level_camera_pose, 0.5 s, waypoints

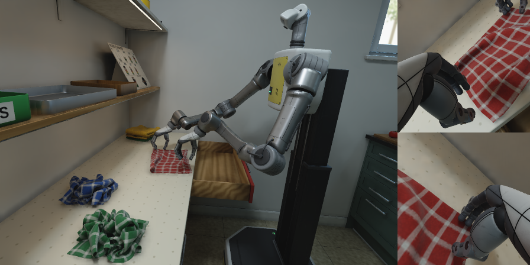R -217 482 1348, -5 100 -1, -99 -5 -15, 40, tips 14 23 134, 25 79 135, 6 79 136, -12 79 131. L -37 420 1059, 0 100 0, 98 0 -18, 34, tips 14 -25 134, 25 -75 135, 7 -76 135, -11 -76 131. Base. Camera 1313, 2 26 97, 100 -7 0
R446620587495600499401495485040t500500500i500500500m500500500r500500500 L491605515500600500598500482034t500500500i500500500m500500500r500500500 B500500500

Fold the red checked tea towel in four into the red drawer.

R446624587495600499401495485040t500499500 L491605515500600500598500483034r500500501
